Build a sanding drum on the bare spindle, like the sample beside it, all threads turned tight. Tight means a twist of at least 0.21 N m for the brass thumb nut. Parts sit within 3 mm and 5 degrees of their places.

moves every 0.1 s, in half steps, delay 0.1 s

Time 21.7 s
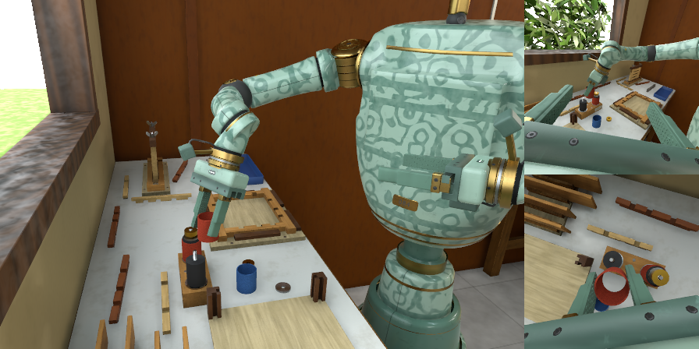C521 R471596420472591470427501568040e481546508 L551551393418507557558510581110e648592386

hold
R500500500
hold
hold
R494500493499500504500
R487502489496500505500
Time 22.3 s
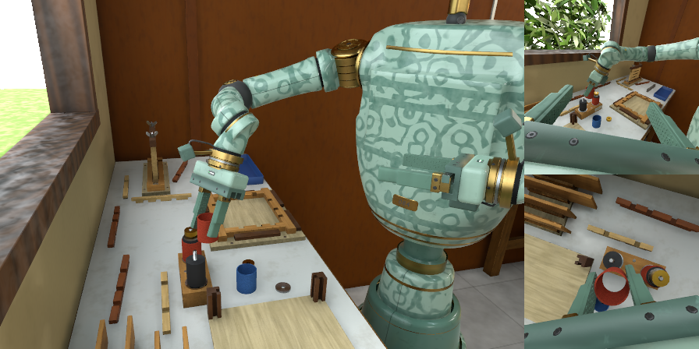C521 R471596419472591469427501568040e481546509 L551551394418507557558510581110e648592386

R486502486496500505500
R486502486493500506500
R488506487
R489510490496500505500
R492512493
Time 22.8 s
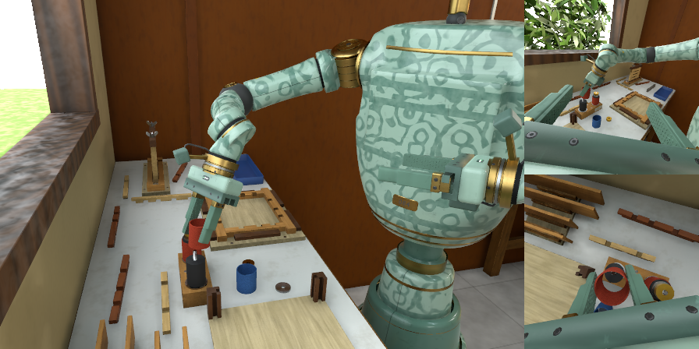C521 R467598416468588466427500568040e482548507 L551551394418507557558510581110e648592386

R496516494
R499518497
R498518499
R498516499
R500512500
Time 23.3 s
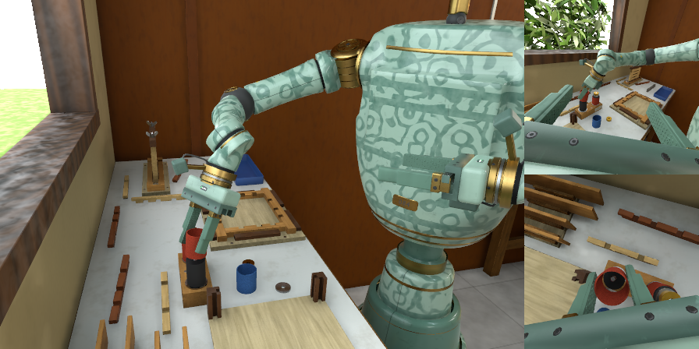C521 R466603414467588465427500568040e483550506 L551551394418507557558510581110e648592386

R500508500
R500506500
R500504500
R499504497
R497504497501502498500
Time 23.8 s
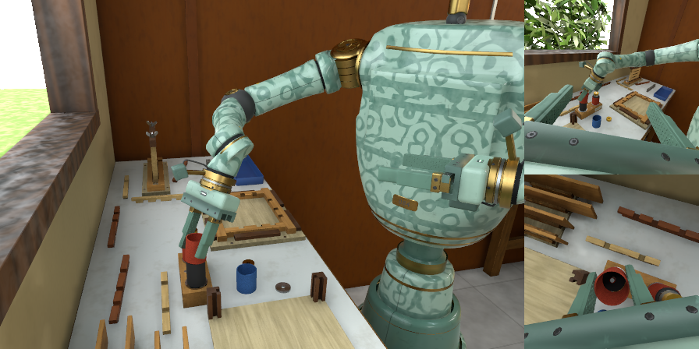C521 R466605414467588465427500568040e484552506 L551551394418507557558510581110e648592386

R497504497504502495500
R499506497507500494500
R498508499507500492500
R500508500507500492500
R500508500507500494500
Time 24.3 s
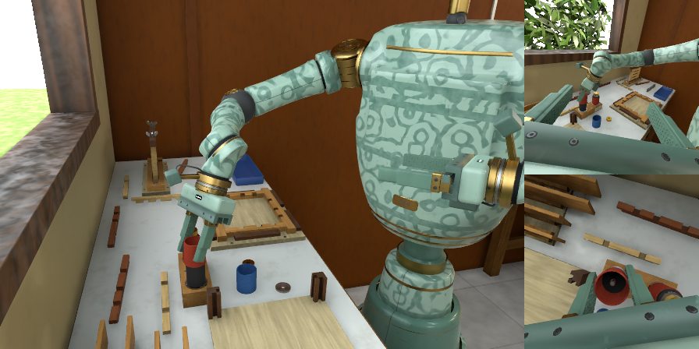C521 R465607414472591470427500569040e484551503 L551551394418507557558510581110e648592386

R500504500506500496500
hold
R502498501500500500500
hold
R500504500
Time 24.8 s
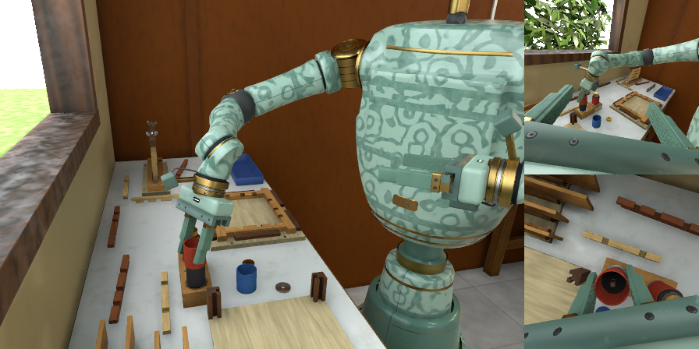C521 R465608414474593473427500569040e484551501 L551551394418507557558510581110e648592386

R500520500
R502538501
R500540500
R500534500500500500500
R500526500
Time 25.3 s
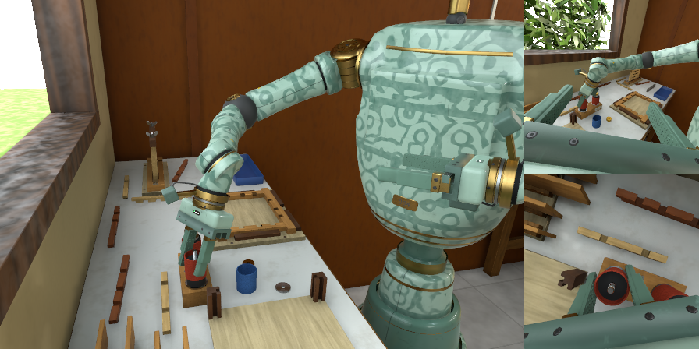C521 R465615414475593473427500569040e485554500 L551551394418507557558510581110e648592386

R501522503
hold
R500504500
hold
hold
R500498500500500500517
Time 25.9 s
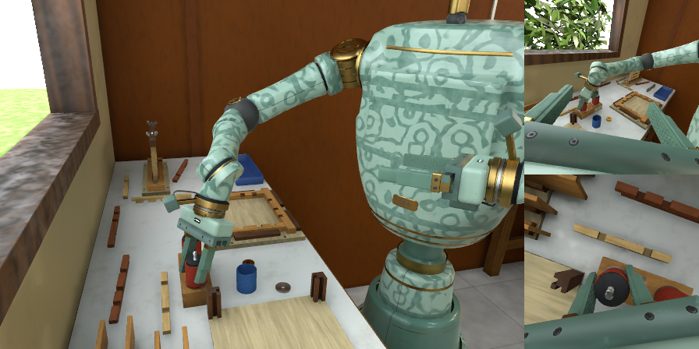C521 R465619414474593473427500569040e486556500 L551551394418507557558510581110e648592386

hold
hold
hold
R500496500
R500474500500496500500
